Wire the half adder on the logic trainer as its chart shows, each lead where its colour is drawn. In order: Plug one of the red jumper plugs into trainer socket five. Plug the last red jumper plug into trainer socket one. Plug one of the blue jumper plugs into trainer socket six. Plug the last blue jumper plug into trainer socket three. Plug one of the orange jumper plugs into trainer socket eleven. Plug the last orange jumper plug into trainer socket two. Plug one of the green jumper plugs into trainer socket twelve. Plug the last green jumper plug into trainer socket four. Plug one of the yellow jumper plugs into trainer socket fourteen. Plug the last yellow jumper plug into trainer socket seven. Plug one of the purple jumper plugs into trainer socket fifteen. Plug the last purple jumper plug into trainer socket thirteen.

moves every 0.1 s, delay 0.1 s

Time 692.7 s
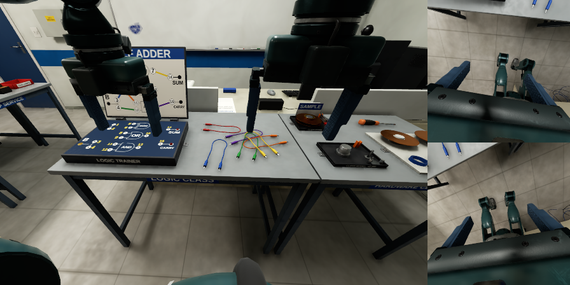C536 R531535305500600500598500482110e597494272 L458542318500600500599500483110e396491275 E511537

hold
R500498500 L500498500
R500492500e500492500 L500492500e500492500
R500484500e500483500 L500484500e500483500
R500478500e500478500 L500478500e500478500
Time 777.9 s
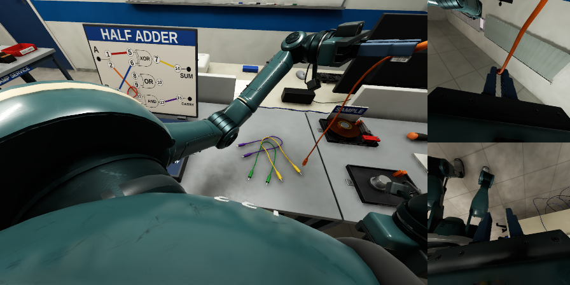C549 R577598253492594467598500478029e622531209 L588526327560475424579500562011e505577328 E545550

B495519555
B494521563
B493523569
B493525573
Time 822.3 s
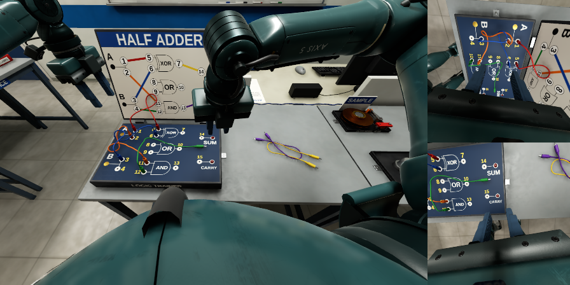C549 R509571322497597524600501510029e588516318 L417569351513599499509500600050e392531280 E487550

R551485506493510499500 L509489497500483492500
R549484506493510499500 L517494497501483489500
R543485505493510500500 L525501496501485487500
R527490503496507500500 L536510496502492487500
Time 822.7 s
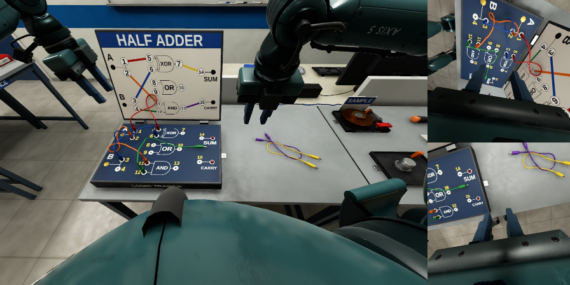C549 R531564325500599514600501494029e606520307 L422565350526596505483499599050e388534277 E487550

R512495502 L545518497502499487500
R503498501499501499500 L550521498502502488500
R500500501 L550520498502503488500
R500501501500500500500 L551519497502504488500e507518505
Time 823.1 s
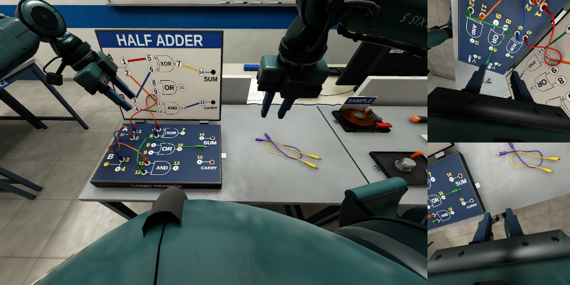C549 R536562325501599511599500489029e608520305 L445574349546589509481500598050e390543278 E487550

L549520497502504488500
R500500500 L548524497502504488500
L545527498502504488500
L541533498501504488500
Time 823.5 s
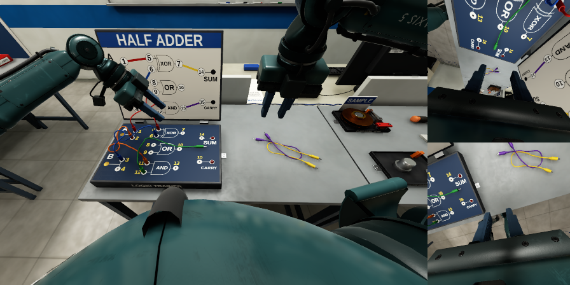C549 R537562326501599511599500489029e608520305 L466584348561579508487500599050e394553281 E487550

L534538499501504488500
L527545499501503488500
L519546500501503489500
L511538500501502491500e510524496
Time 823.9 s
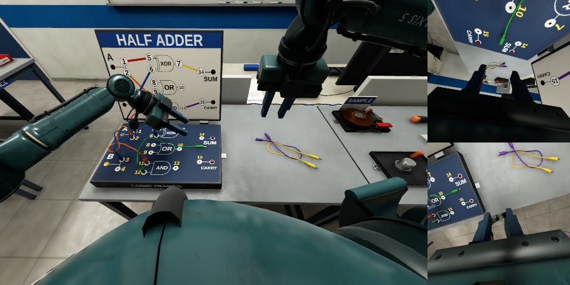C549 R537562326501599511599500490029e608520305 L478603348574567506492500600050e401568280 E487550

L505528500501501494500
L501514500
hold
hold
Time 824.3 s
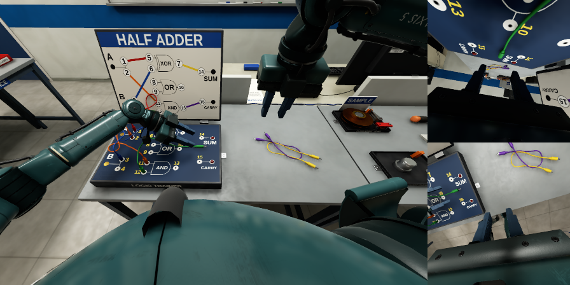C549 R536562326501599511599500489029e608520305 L480610348578563505493499600050e402572279 E487550

L504506500500502500480
L508512501499504500500
L510515501499504500500
L509515501500503501500
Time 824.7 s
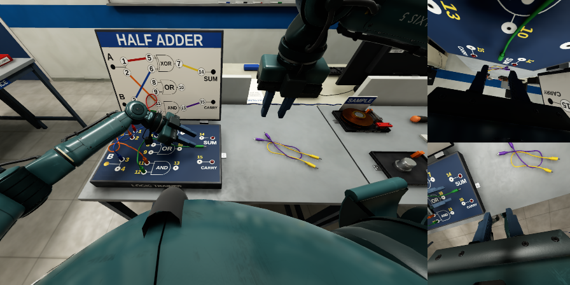C549 R536562326501599511599500489029e608520305 L482614348578563502497500600032e406573280 E487550

L507515501500502501500
L505514501
L503512500
L501508500
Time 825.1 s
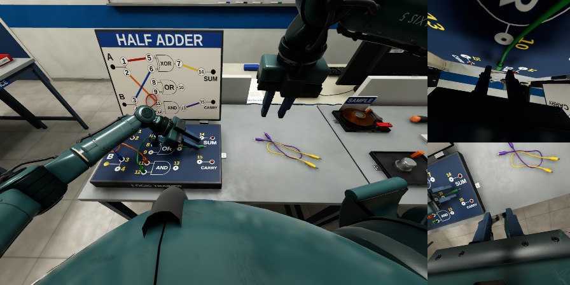C549 R536562326501599511599500490029e608520305 L485621348577563500500501600030e410576281 E487550

L500504500
hold
L500501500500500500470
hold
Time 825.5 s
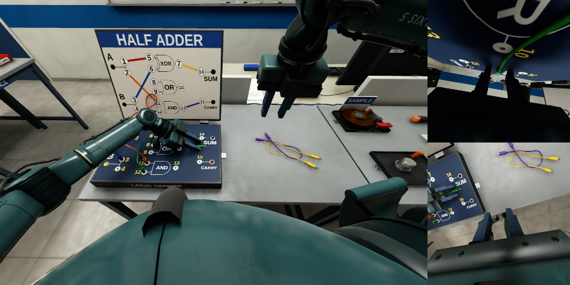C549 R536562326501599511599500490029e608520305 L485622348577563500500501600030e411576281 E487550

hold
hold
hold
hold
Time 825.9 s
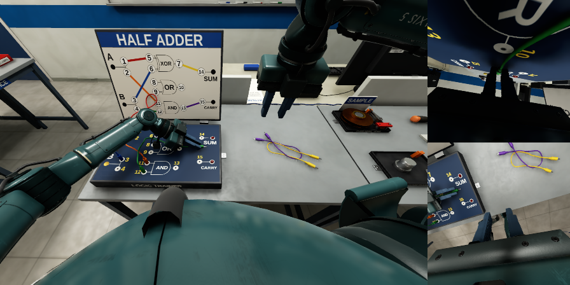C549 R536562326501599511599500489029e608520305 L485622348577563500500501600011e410576281 E487550

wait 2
R509504502 L497489499501505506500
R520509505 L494475496501512512500
R530513507 L488464493503518517500
R537516509 L481460490505522521500
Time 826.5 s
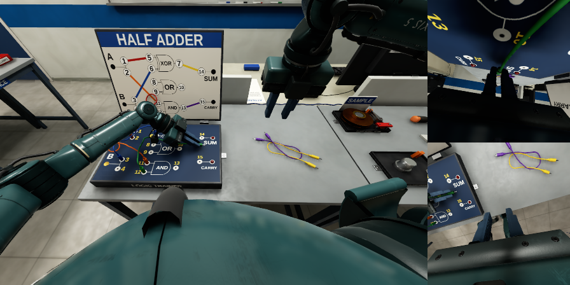C549 R542564327501599511599500490029e614524300 L483614347569572492512500599011e410567286 E487550

R540517510 L472463487507524523500
R541517510 L465469484508524523500e490459507
R540517510 L459475482510524522500
R540517510 L455479480512524521500
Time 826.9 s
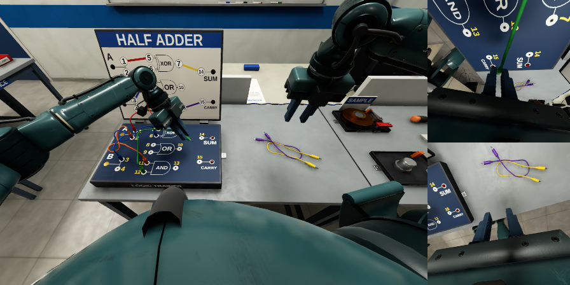C549 R562573332500599511599501490029e624532287 L468598340532593483550499587011e406550289 E487550

R540517510 L454483480514524520500
R539517510 L453484480515524518500
R536516509 L454486481517524516500
R531513508 L454490483519525514500e463485467
